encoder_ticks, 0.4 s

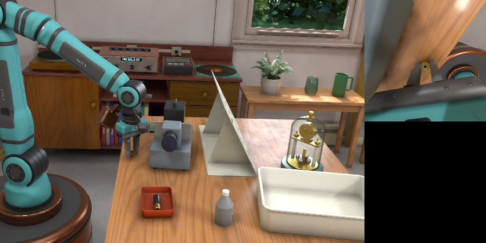R joints -5 -10 130 0 59 -146, 501 40 17, 0 0 -100, -48 -87 0, 23. Camera 1094 -1246 725, -28 88 -38, 95 32 5
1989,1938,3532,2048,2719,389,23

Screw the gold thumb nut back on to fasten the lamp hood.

1988,1927,3513,2048,2749,386,16
